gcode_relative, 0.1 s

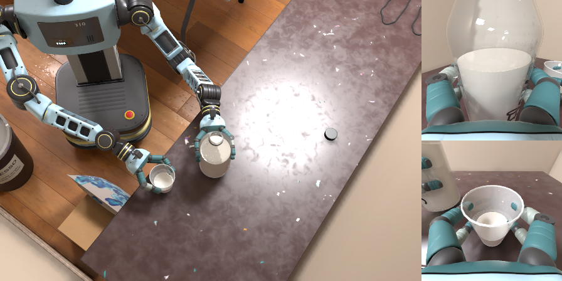R 661 243 58, 65 72 -25, 74 -67 0, 62, tips 19 -38 131, 19 40 131, -19 37 131, -19 -37 131. L 620 417 111, 100 -6 0, -6 -100 -4, 94, tips 18 57 130, 19 -53 132, -19 -53 132, -19 57 130. Camera 1103 247 1434, -37 11 -92, 17 98 5

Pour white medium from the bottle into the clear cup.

T1 G91 G1 X0.0 Y0.0 Z0.0 A0.0 B0.0 C0.0 S46.7
T1 M100 (thumb) 0.0 -1.4 -0.3
T1 M100 (index) 0.0 2.6 -0.1
T1 M100 (middle) 0.0 1.6 -0.2
T1 M100 (ring) 0.0 -1.4 -0.2
T2 G91 G1 X0.0 Y0.4 Z-4.5 A0.0 B0.0 C0.0 S79.4
